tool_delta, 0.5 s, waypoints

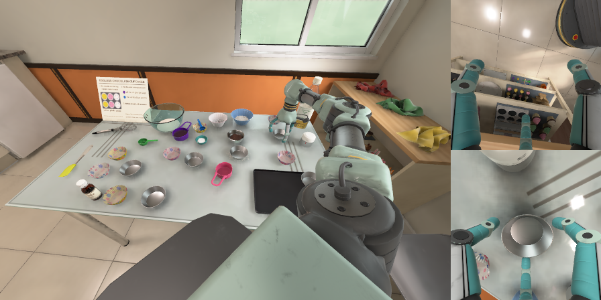R 305 520 652, 1 100 0, -89 1 -46, 98, tips 0 -57 146, 49 29 147, -49 29 147. L -506 405 -447, 0 100 0, 77 0 64, 142, tips 0 82 147, 71 -41 147, -71 -41 147. Base. Head -40 45. Camera 546, 0 70 71, 100 0 0

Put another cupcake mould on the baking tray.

R500500502500500500482t500509500i494496500m506496500 L500500500 B500500500 E500500
